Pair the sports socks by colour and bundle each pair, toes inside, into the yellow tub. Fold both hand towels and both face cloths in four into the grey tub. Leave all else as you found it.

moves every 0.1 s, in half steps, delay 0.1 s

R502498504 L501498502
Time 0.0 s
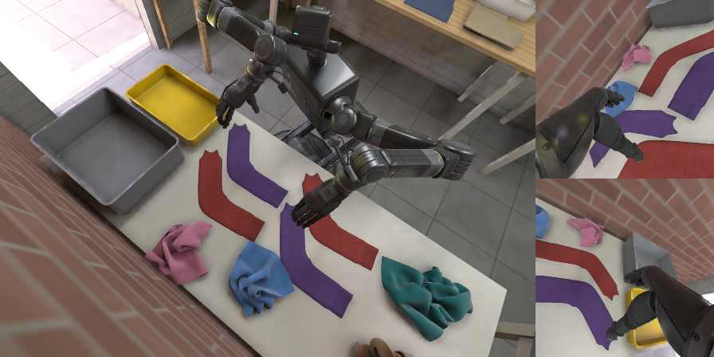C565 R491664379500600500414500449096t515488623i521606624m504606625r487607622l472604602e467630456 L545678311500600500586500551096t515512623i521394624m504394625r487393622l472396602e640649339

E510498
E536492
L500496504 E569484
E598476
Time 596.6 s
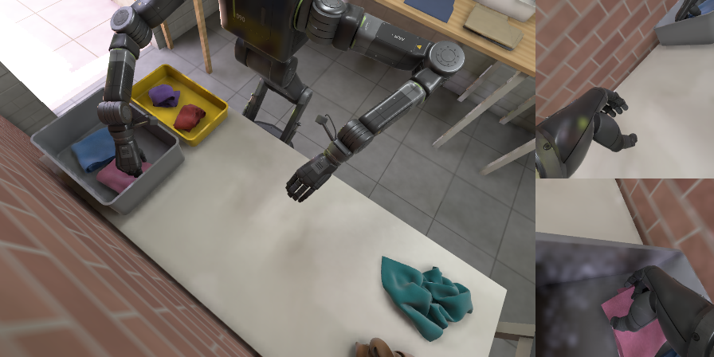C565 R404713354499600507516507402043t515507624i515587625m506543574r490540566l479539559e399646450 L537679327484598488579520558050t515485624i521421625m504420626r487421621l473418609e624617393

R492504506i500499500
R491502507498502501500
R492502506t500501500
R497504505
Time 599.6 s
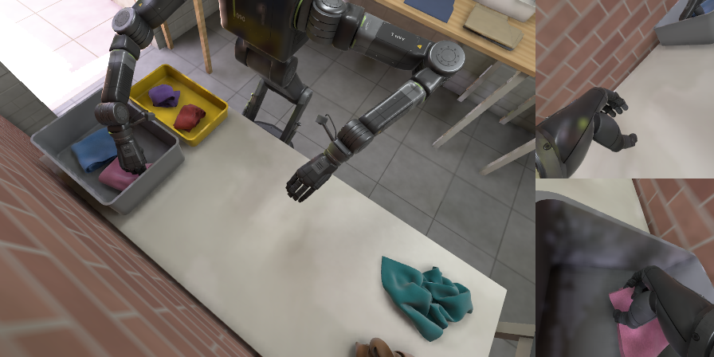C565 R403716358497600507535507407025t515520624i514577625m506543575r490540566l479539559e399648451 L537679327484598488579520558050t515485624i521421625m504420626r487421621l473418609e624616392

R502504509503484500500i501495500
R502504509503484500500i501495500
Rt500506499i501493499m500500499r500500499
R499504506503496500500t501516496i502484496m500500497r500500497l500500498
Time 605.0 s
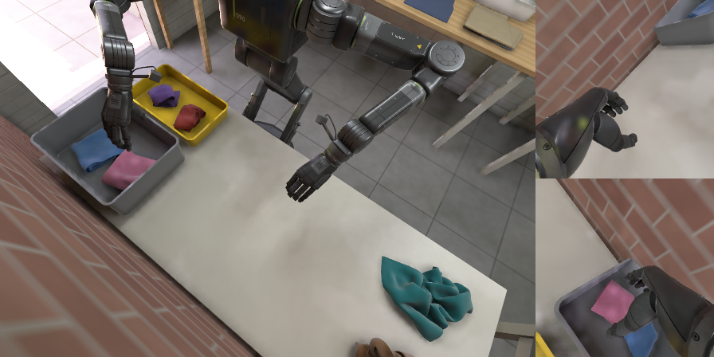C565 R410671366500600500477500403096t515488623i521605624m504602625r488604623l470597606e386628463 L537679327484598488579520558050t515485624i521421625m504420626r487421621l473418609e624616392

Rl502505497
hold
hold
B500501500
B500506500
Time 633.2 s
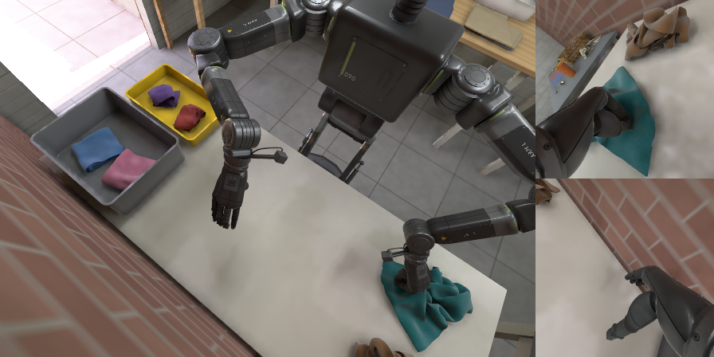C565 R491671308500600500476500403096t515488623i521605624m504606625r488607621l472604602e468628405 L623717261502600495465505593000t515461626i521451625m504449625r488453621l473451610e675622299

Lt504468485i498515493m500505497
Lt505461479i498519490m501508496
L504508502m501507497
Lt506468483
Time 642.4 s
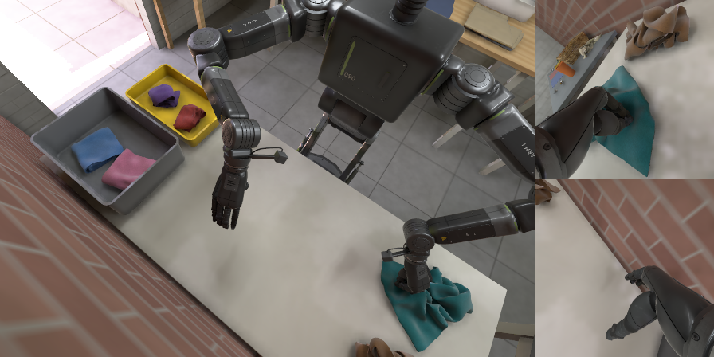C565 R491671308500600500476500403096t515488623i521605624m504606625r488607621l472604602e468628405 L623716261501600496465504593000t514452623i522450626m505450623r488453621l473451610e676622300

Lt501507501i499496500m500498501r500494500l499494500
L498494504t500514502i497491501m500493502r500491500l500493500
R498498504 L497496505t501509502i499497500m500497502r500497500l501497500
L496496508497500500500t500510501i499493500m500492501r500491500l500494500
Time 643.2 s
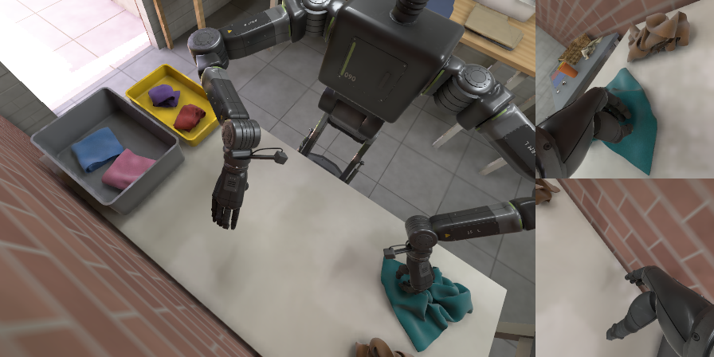C565 R491671308500600500476500403096t515488623i521605624m504606625r488607621l472604602e468628406 L623713262501600495465505593010t515466624i521440625m504440625r488439622l472438610e677621300

L496498511497502500500t500502500i500498500m500498500r500498500l500498500
L496498511t500507500i500493500m500493500r500494500l500493500
L496498511t500502500i500498500m500498500r500498500l500498500
L498496510499500498500t500507500i500494500m500493500r500493500l500493500
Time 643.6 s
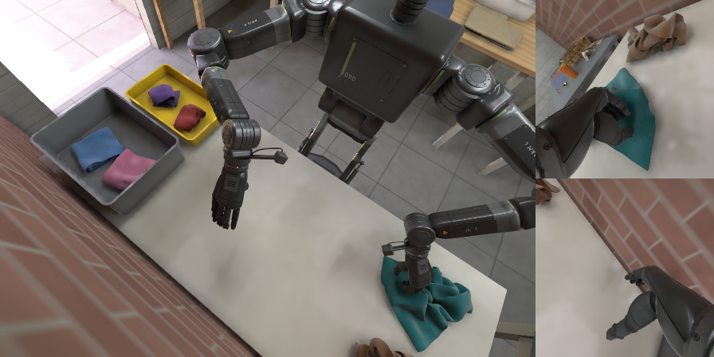C565 R491671308500600500476500403096t515488623i521605624m504606625r488607621l472604602e468628406 L622713264502600494466506594021t515471624i521435625m504435625r488434622l472432610e677622300

L498496510t500502500i500499500m500498500r500498500l500498500
L498496510497502500500t501507500i500494500m500493500r500494500l500494499
L496496511t501502500i500498500m500499500r500499500l500499499
L498498510t500507500i500493500m500494500r500494500l500493500
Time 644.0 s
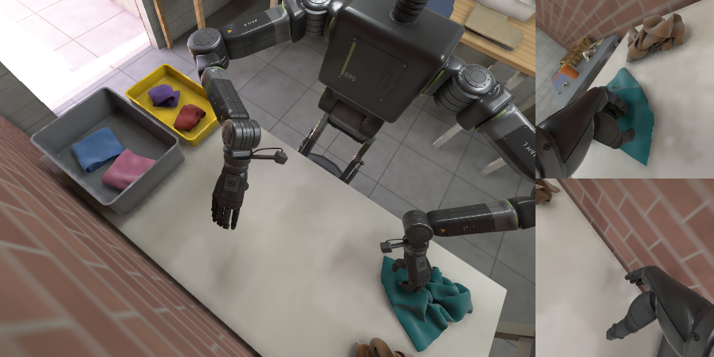C565 R491671308500600500476500403096t515488623i521605624m504606625r488607621l472604602e468628406 L622713265502600493466507594032t515476624i521430625m504429625r488429622l472427609e677622300

L499498508499500498500t500502500i500498500m500499500r500498500l500498500
L498498507t500507500i500493500m500493500r500493500l500494500
L498496507t500502500i500499500m500498500r500498500l500499500
L498496507498502501500t500507500i500494500m500493500r500494500l500494500
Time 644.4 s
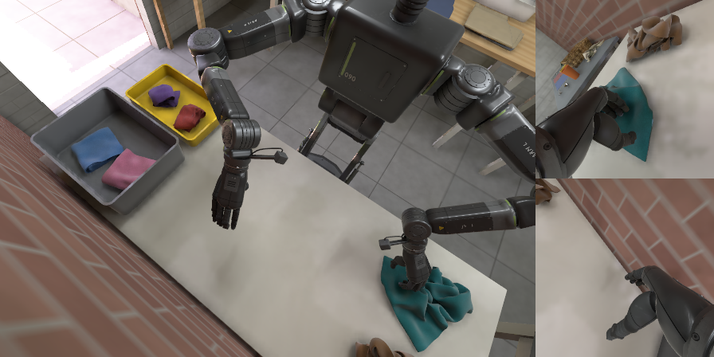C565 R491671308500600500476500403096t515488623i521605624m504606625r488607621l472604602e468628406 L622713267503600492467508594042t515482624i521424625m504425625r487424622l472422609e676622300

Lt500510500i500490500m500490500r500490500l500490500
L501500504t500511500i500488500m500489500r500489500l501491500
L500502503t500508500
L500504503l500498499
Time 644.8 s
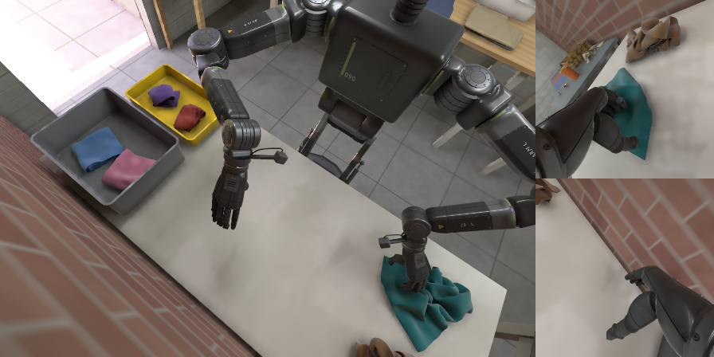C565 R491671308500600500476500403096t515488623i521605624m504606625r488607621l472604602e468628406 L621713267502600492468509594063t515492624i521414626m504414625r487413622l472411609e677622300

L500506503
L500510503
L500512503l499497499
L500512503
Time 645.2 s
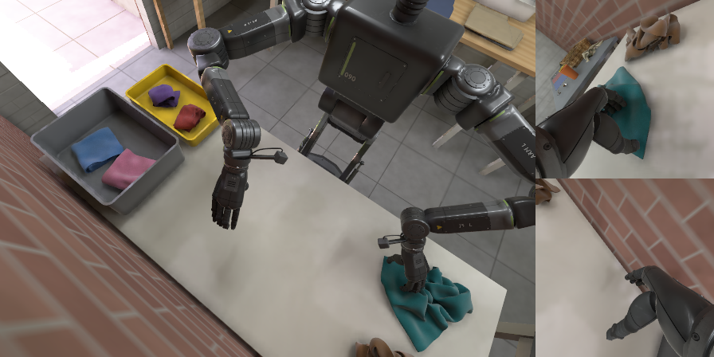C565 R491671308500600500476500403096t515488623i521605624m504606625r488607621l472604602e468628406 L621715267502600492468509594070t515496624i521410626m504411625r488410622l473412609e676623300

L500510500t500497500i500502500m500502500r500502500l499499500e488502494
L500506500t500494500r500506500l499503500
L502504499499500498500t501482500i499508500m500504500
L503506497t502470496i499515499m500508499r500505500l500503500
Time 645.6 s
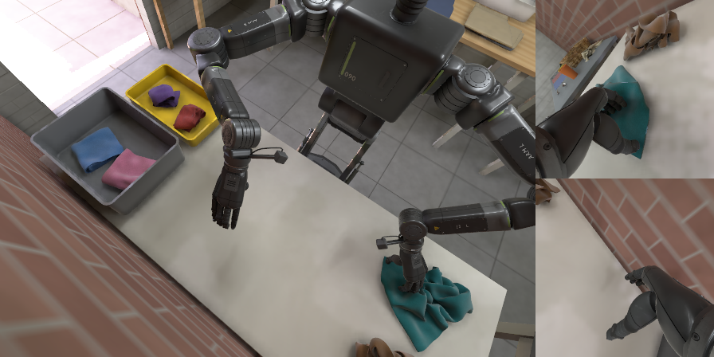C565 R491671308500600500476500403096t515488623i521605624m504606625r488607621l472604602e468628406 L621717267502600491468509594069t514495624i521412626m504411625r487412622l473412610e674623299

L502504496t503464492i499519498m500512498r500505500l500503500
L502504496t502473493i500517498m500514499r500509500l500508500
L503502497497500500500t501489497m500512499r500510500
L502502499t500504502i500501500m500506500r500505500
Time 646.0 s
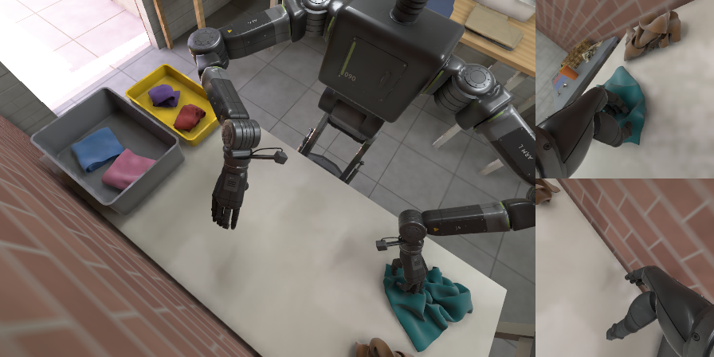C565 R491671308500600500476500403096t515488623i521605624m504606625r488607621l472604602e468628406 L622717265503599490468510594018t517459618i520431624m504421624r488420622l473418610e674623299

L500502500t499517505i500494501m500502501r500502500l500502500
L502502499500500500500t498525506i501489502m500497502r500498500l500498500
L502502499497500500500t498517504i501494502m500500502r500501500l500501500
L503502497t499511502i500496501m500499502r500499500
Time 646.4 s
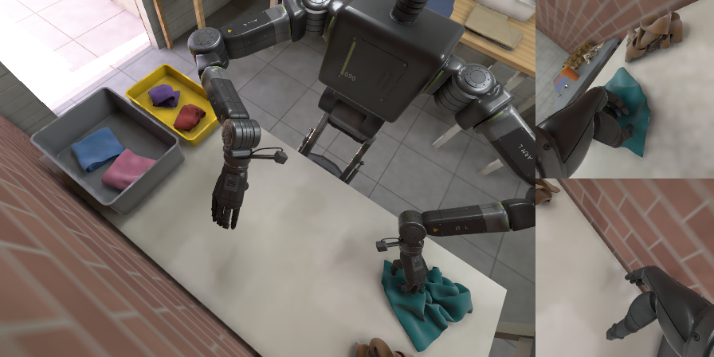C565 R491671308500600500476500403096t515488623i521605624m504606625r488607621l472604602e468628406 L622717265504599489468512594029t516471623i521429625m504426624r488425622l472422609e674624299

L503504497t500504501i500502500m500501501r500502500
L503504497497500500500t500498500i500503499r500506500l500506500
L503504497t500492499i500505499m500501500l500506500
L502506496496500498500t501482496i500509498m500503499l500505500
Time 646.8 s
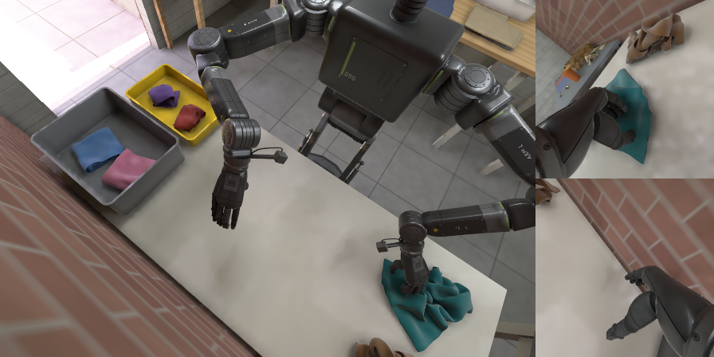C565 R491671308500600500476500403096t515488623i521605624m504606625r488607621l472604602e468628406 L622717263504599487468514594035t515478624i521428625m504428625r488427622l472425609e674624299

L503504495496500498500t502475492i499513497m500506498r500503500l500503500
L502502496496500498500t503473489i499515496m500507498r500503500l500503500
L503502497496500498500t502481492i500512497m500507499r500503500l500504500
L502502499494500499500t502488495i500510497m500506499r500503500l500504500
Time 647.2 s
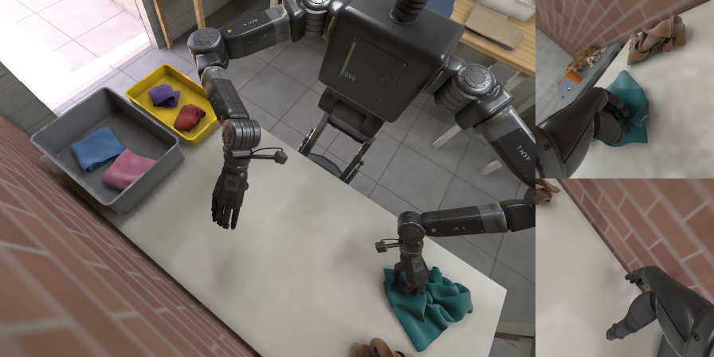C565 R491671308500600500476500403096t515488623i521605624m504606625r488607621l472604602e468628406 L623717262506599484468517593003t516454618i520439623m504433623r488433621l473430609e673624298

L502500499494500499500t502493498i500510497m500505499r500503500l500504500
L503500500496500498500t501498501i499508498m500504500r500503500l500504500
Lt500503503i500505499m500502501r500503501l500504500
Lt500506503i500502500r500503501l500504500
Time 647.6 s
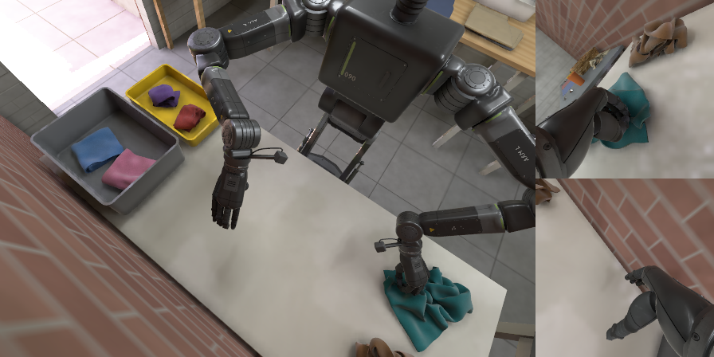C565 R491671308500600500476500403096t515488623i521605624m504606625r488607621l472604602e468628406 L623717261507598480468521592000t516450617i521441623m504438623r488438621l473435609e672625298

L500502503t500507503i500500501r500503500l500503500
Lt500508503i500499501m500500501
Lt500504502i500501500r500502500l500501500
Lt500496499i500505499m500502500r500502500l500501500
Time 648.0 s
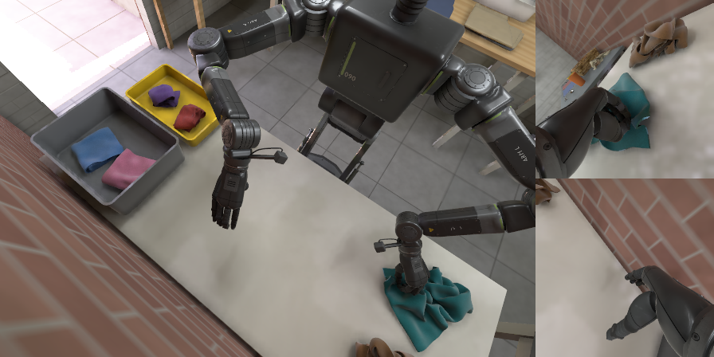C565 R491671308500600500476500403096t515488623i521605624m504606625r488607621l472604602e468628406 L623717261507598480468522592000t516455620i521442624m504439624r488440622l473439610e672625298

Lt501488495i500509497m500504499
L501504504t503480490i499513495m500507498r500503499l500501500
Lt503481490i499512495m501507498l500502500
Li499513495m501507498r500503500
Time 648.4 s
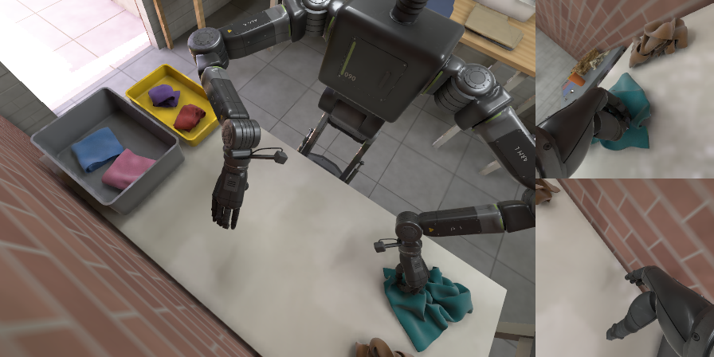C565 R491671308500600500476500403096t515488623i521605624m504606625r488607621l472604602e468628406 L623717261507598480468522592000t516451619i521445624m504441624r487441622l473440610e672625298

Lt504484491i499514494l500502500
Li499515494r500503500l500502500
Lt504484491m500505498
Ll500502500
Li499516493
Lr500502500
Lm500505498
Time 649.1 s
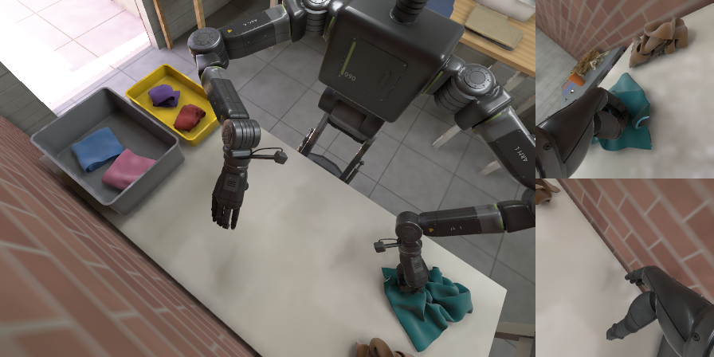C565 R491671308500600500476500403096t515488623i521605624m504606625r488607621l472604602e468628406 L623717261507598480468522592000t515447618i522444624m504444623r487444622l473444610e672625298

hold
Lt504484491
hold
hold
Lm501505498
hold
hold
Lr500502499
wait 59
R499498506499500498500t500501501i500499501m500498500r500498500l500499501 L499480506
R499496508499502496500t500503501i500497501m500497500r500496500l500498501 L499458506
R499494511499504496500m500497500 L500440503t504484491m500505498
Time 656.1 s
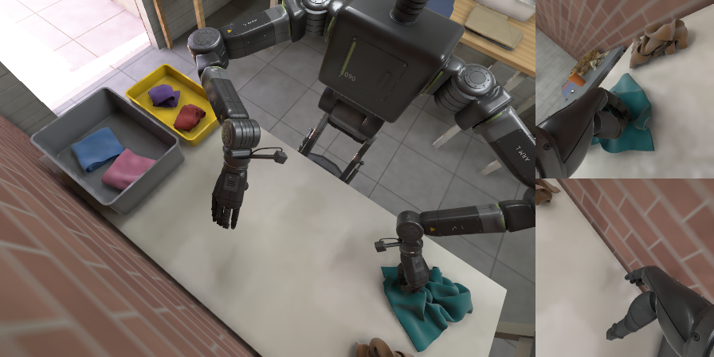C565 R491671308501600500475500403096t515488623i521604625m504605625r488606621l472604602e468628406 L623715261507598480468521592000t515447618i522445624m505445623r487446622l473444610e673625298

R499494511499504496500t500503501i500498501m500498500r500498500 L500434503
R500494513498504494500m500498500r500499500l500501500 L500430503t500513506i499499501m499498502r500502500l500503500e530472515
R497492512498504491500t500502501i500498500m500497500r500498500l499501500 L501428502t500510506i499502501m500501502r500505500l500506500
R496492514497504490500t500505501i500499500m500499500 L501424502m500502502l500506500
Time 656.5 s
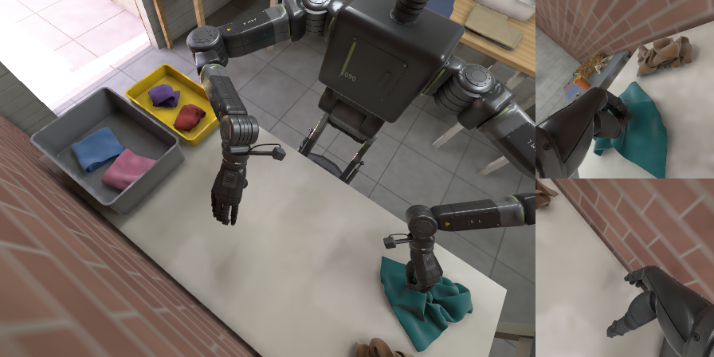C565 R491670310505600499473500404096t515492624i521602626m504602625r488603621l472601604e467628408 L623702261507598480468521592000t514450620i522443625m504444624r487448621l472446610e679620301

R495492517495504491500t500511502i500498500m500499500r500498500l500499501 L503420503500502500500t501504503i499506500m500504501l500503499
R497492518495506491500t500502500i500501499m500498500r500498500 L503418503r501499500l500498499
R494490515498506491500t500506501m500497500 L503434503500502500500t502486495i499509497m500504498
R496494508499502496500t500516502i500497500m500494500 L501468504t503479491i499512495m501505497
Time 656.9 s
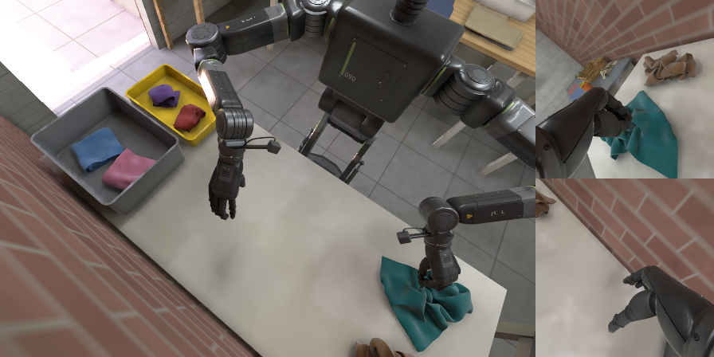C565 R490669312511599496469500405085t515498625i521595627m504600625r488600621l472600605e466629412 L624686261506598480469521593000t514457625i521447626m504447626r488451621l473449609e686616306

R498498504t501528501i500491501m500492500 L500492503t502488495i500507497m500503498r500499500
Rt500489498i500510498m500501500l500501499 Lt502497499i500504499m500501500
Rt500481497i501511497l500500501 Lt501499499i500503499m500501500
Ri500512497m500505500
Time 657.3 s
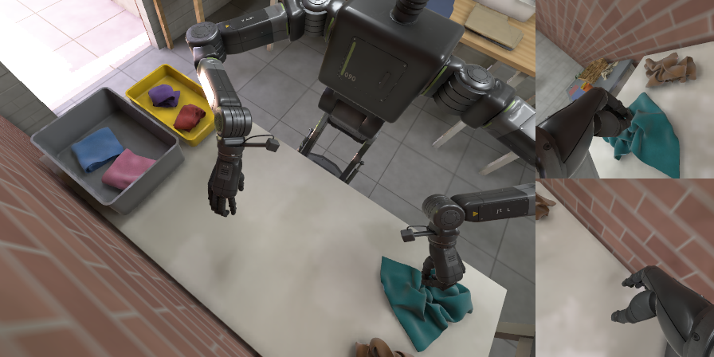C565 R490668313512599496469500405072t515507627i521592628m504596625r488600621l472600605e466629413 L624684262506598480469521593000t514455624i522447626m504448625r488449621l472448609e687616308

Ri500504498 L504496505500506500500t501498499i499502499l500499500
Ri500504498 L512496506504520499500t501501500i500500499m500499500r500498500l500498500
L521498507507532499500t501505500i500497500m500497500r500495500l500495500
L525498506507538499500t500508500i500494500m500495500r500493500l499493500
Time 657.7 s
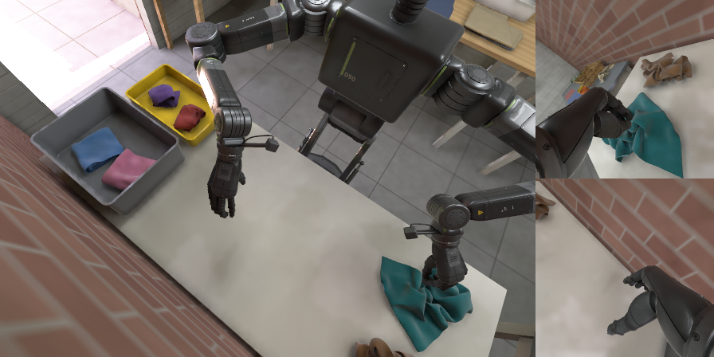C565 R490668313513599496469500405088t515494624i521595627m504599625r488600621l472598606e466629413 L626684262505598482478519596000t514457624i522447626m504447625r488448621l473446609e690616310

L525498506506538498500i500496500r500495500l500495500
L523498507506538498500t500506501i500496500m500496500r500495500l500495500
L522500505505536496500t501504501i499497500m500496500r500496500l500496500
L522500505505534496500m500496500
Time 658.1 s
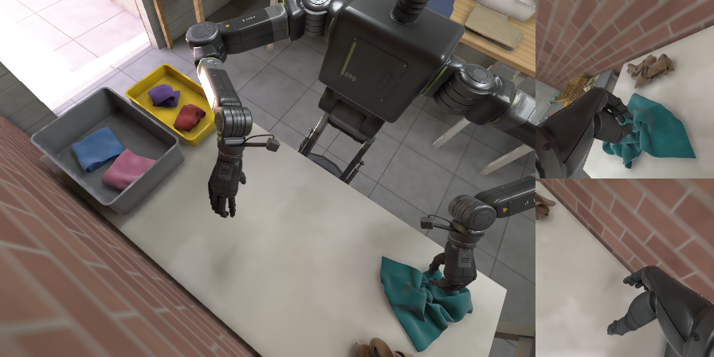C565 R490668313512599496469500405088t515494624i521595627m504599625r488600621l472598606e466629413 L631684263502599486505514599008t514465624i522441626m504442625r488441621l473439609e700616323

L519502505505534496500t500503500i500497500m500496500r500497500l500497500
L519502505505534496500t500503500
L519502505503534495500t500503500i500497500m500497500r500497500l500497500
L519502505503532495500t500503500i500497500e517498530
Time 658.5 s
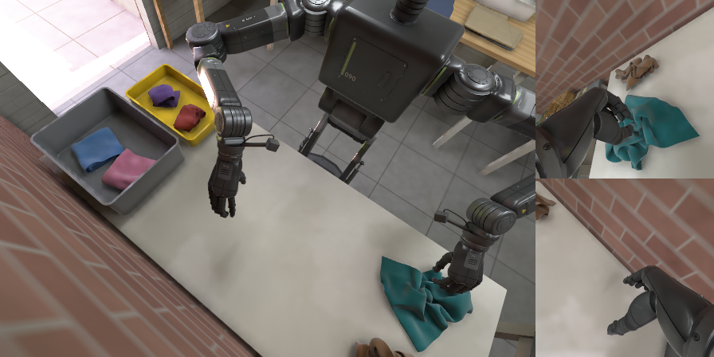C565 R490668313512599496469500405088t515494624i521595627m504599625r488600621l472598606e466629413 L635685264503599489530510595016t515469624i521438626m504438625r488437621l472435609e705615331

L518502506503532495500t500503500i500496500m500497500r500496500l500497500
L518504503501532494500
L518504503501532494500t500503500i500497500m500497500r500497500l500497500
L518504503501530494500r500498500
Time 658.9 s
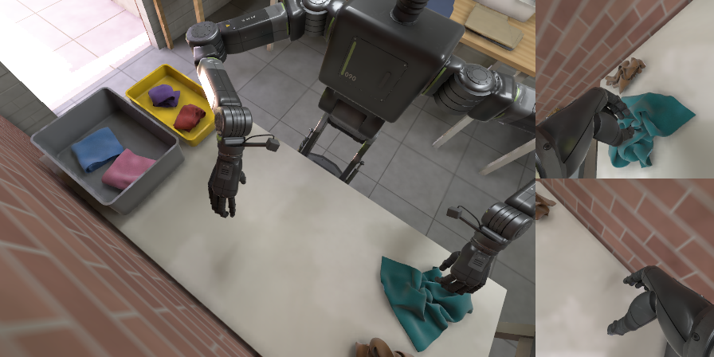C565 R490668313512599496469500405088t515494624i521595627m504599625r488600621l472598606e466629413 L639686265504599489551507586022t515472624i521434626m504434625r488433621l473432609e708613337

L517506505501530494500t500504500i500497500m500497500r500497500l500497500
L517506505499528493500l500497500
L515506503499528493500t500503500i500497500m500497500r500497500l500497500
L515508503498528494500t500502500l500497500
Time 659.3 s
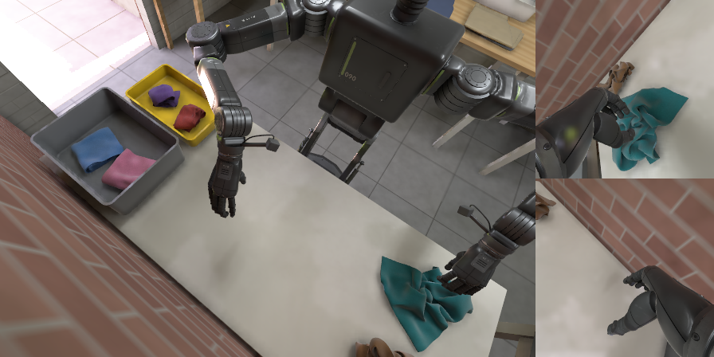C565 R490668313512599496469500405088t515494624i521595627m504599625r488600621l472598606e466629413 L643687266506599489568504573029t515475624i521431626m504431625r488430621l473429609e708610338

L515508503498528494500t500503500i500497500m500496500r500497500l500497500
L515508503496528495500
L514508504496526495500t501503500i500497500m500497500r500497500l500497500
L514510504496526495500t501503500m500498500
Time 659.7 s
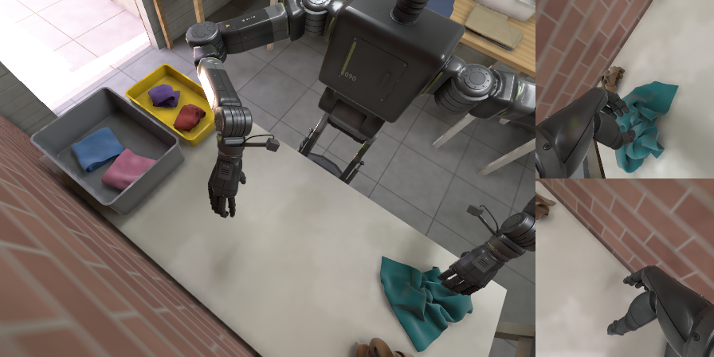C565 R490668313512599496469500405088t515494624i521595627m504599625r488600621l472598606e466629413 L647689266507599485582503558036t514478624i521428626m504427625r488427621l473425609e708607339

L514512504496526495500t500504500i500497500m500497500r500497500l500497500
L515512503496526495500t500503500
L514512504495526497500t500503500i500497500m500497500r500497500l500497500
L514512504495524497500
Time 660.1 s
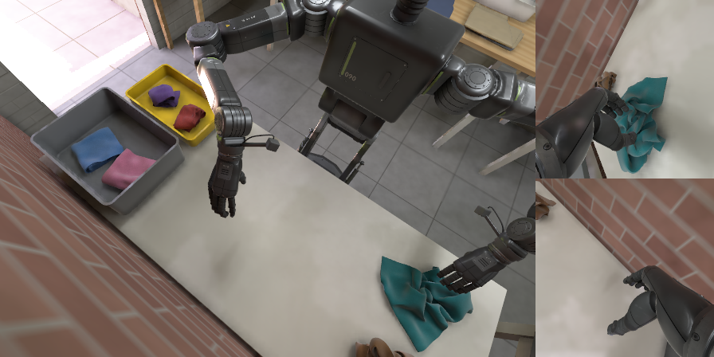C565 R490668313512599496469500405088t515494624i521595627m504599625r488600621l472598606e466629413 L650692266508598482591501542043t515482624i521425626m504424625r488424621l473422609e708608339

L514514504495524497500t500503500i500497500m500497500r500497500l500497500
L512514503495524497500t500503500r500497500
L514520502493524498500i500498500r500498500l500498500
L514534502493524498500
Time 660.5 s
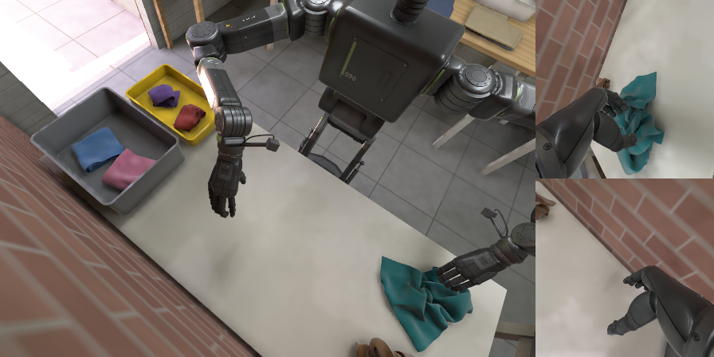C565 R490668313512599496469500405088t515494624i521595627m504599625r488600621l472598606e466629413 L653696267506597477597500526049t515485624i521422626m504421625r488421621l473419609e709611340

L514548502493522498500
Re500502500 L511558501493520498500e494532487
L508556501494514499500
L503546503
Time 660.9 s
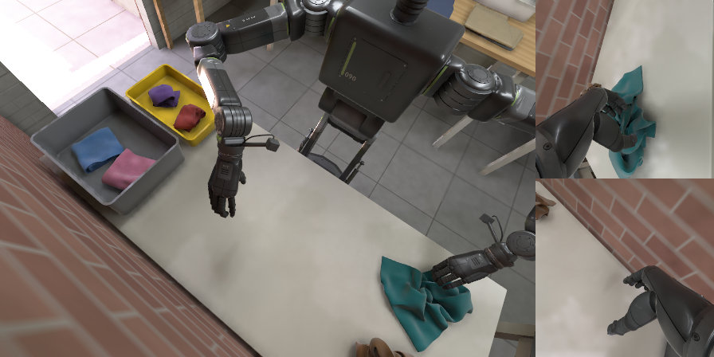C565 R490668313512599496469500405088t515494624i521595627m504599625r488600621l472598606e466629413 L656706267503596472599500511050t515486624i521421626m504421625r488420621l473418609e708616338

L500536503
L498530501
L498526501
L498520501
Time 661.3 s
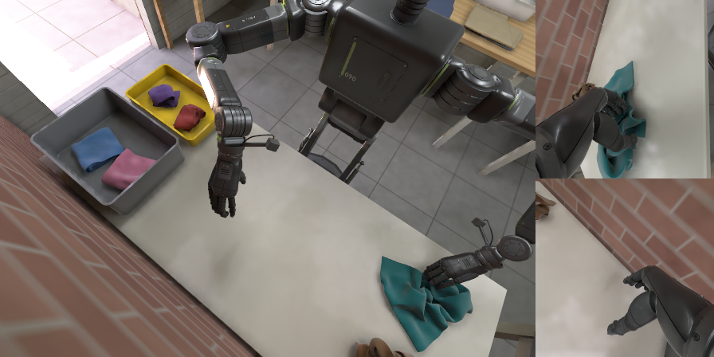C565 R490668313512599496469500405088t515494624i521595627m504599625r488600621l472598606e466629413 L656714267503596471600500509050t515486624i521421626m504421625r488420621l473418609e706620335

L501514502
hold
hold
hold
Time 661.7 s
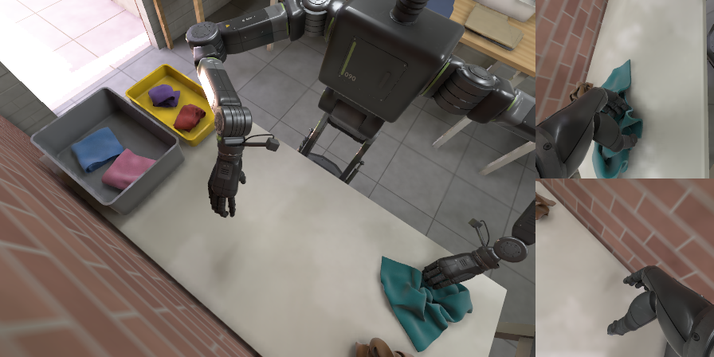C565 R490668313512599496469500405088t515494624i521595627m504599625r488600621l472598606e466629413 L656716267502596471600501510050t515486624i521421626m504421625r488420621l473418609e706621333

Lt500498500i500501500r500504500l500504500
Lt501493500i500504500m500502500r500506500l500506500
Lt500499500i500501500m501500500r500503500l500502500
Lt500492499i500504500m500502500r500504500l500503500
L498502501t501487498i500507499m500505499r500504500l500504500
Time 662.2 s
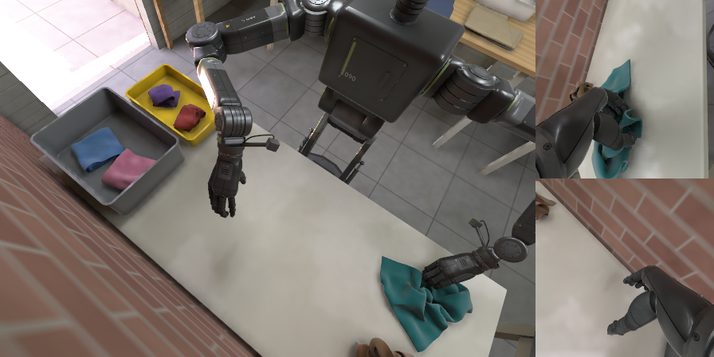C565 R490668313512599496469500405088t515494624i521595627m504599625r488600621l472598606e466629413 L656717267502596471600501510045t515482624i521423625m504422625r487424622l473423609e706621333

Lt501481496i500510498m500506499
Lt501482496i500511498m500507499r500505500l500504500
Lt500490498i500507499m500506500r500505500l500504500
Lt500498500m500505500r500506500l500504500
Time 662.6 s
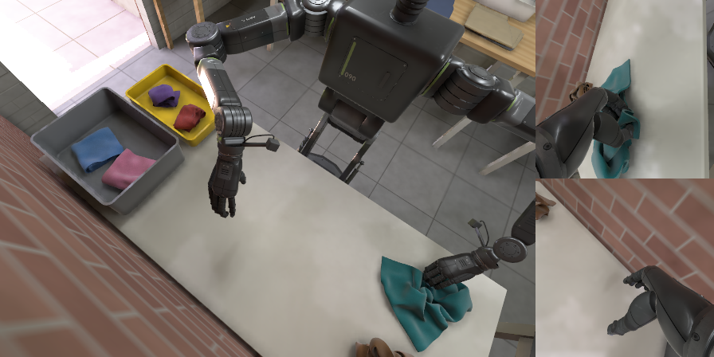C565 R490668313512599496469500405088t515494624i521595627m504599625r488600621l472598606e466629413 L656717267502596471600501510021t516465621i521432624m504427624r487427622l473427609e706621333

Lt499502501m500504500r500506500l500505500
Lt499503501
Li500500501r501504500l500503500
Lt500495499i500503500m500503500
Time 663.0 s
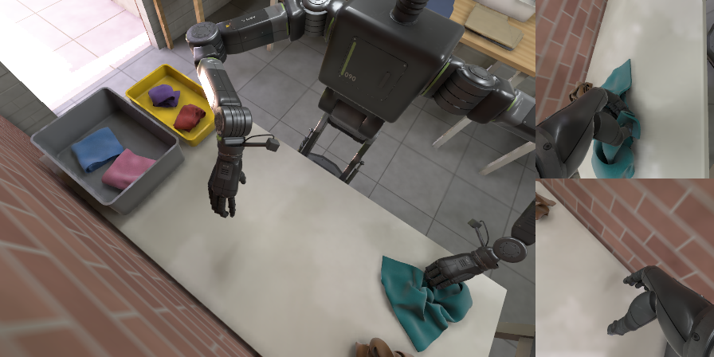C565 R490668313512599496469500405088t515494624i521595627m504599625r488600621l472598606e466629413 L656717267502596471600500510017t516466622i521435624m504432624r487434622l473433609e705621333

Lt501490497i500505499m500504499r500503500l500502500
Lt502480493i499511497m500508499r500503499
Lt502479491i499512496m500508498r500504499l500502500
Lt502480491i500512496m501508498r500504499l500503500
Lt502480490i500513496m501507498r500505500l499503500
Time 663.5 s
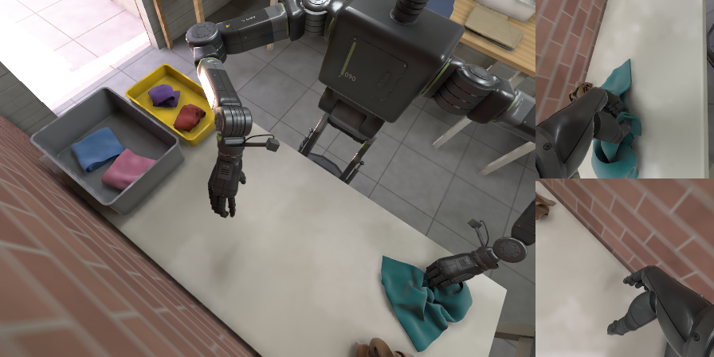C565 R490668313512599496469500405088t515494624i521595627m504599625r488600621l472598606e466629413 L656717267502596471600500510004t517458620i520440623m504438624r487436622l473435609e705621333

Lt502480490i500514496l499503500
Lt502479489m500507498r501505500l500503500
Lt502478489i499515495m500508498
Lt502477489r500505499l500502500
Li499516494m500508497l500502500
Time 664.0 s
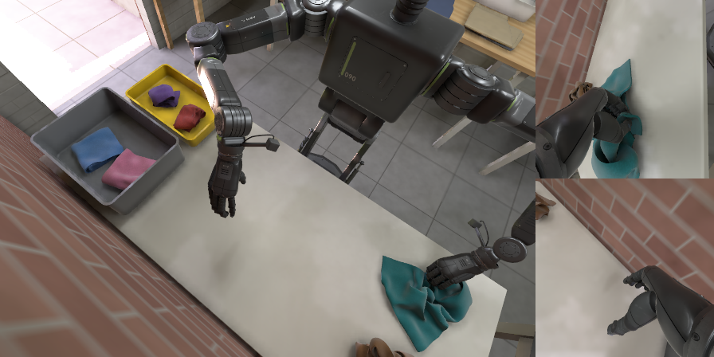C565 R490668313512599496469500405088t515494624i521595627m504599625r488600621l472598606e466629413 L656717267502596471600500509002t517458621i521441624m504440624r487440623l473440609e705621333

Lt502476488m500508497r500505499
Li500517494m500509497l500502500
hold
Lt502475487r501504499
Lt502474487i498517493m501509496r501504499l500501500
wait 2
Li500518493r500504499l500501500
Rt500502500i500507498m500498500r500498500l500498501 L500498500
R498498504t500507500i500502498m500493500r500492500l500493503 L498480501
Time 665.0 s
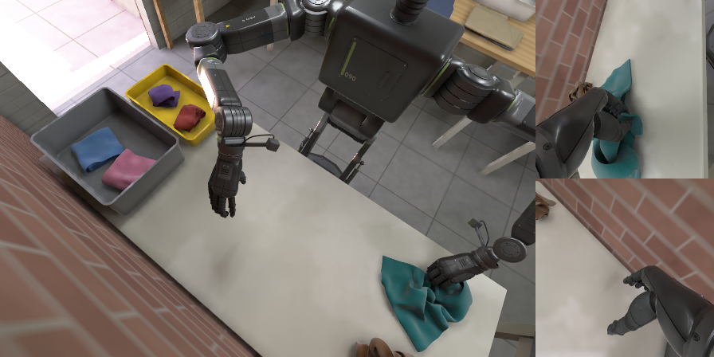C565 R490668313512599496469500405088t515494624i521595627m504599625r488600621l472598606e466629413 L656717267502596471600500509002t517458622i520441625m504441625r487442623l473444609e705621333

R498496504499502498500t500504500m500501500r500501500l500502499 L497458500
R498496507499502496500t500497500i501503499 L496442498t502474486m500509496
R496496508498502494500t500496500i501506498m500503500r500504500l500505498 L496436498r501503499
R496496508498504494500 L495434497
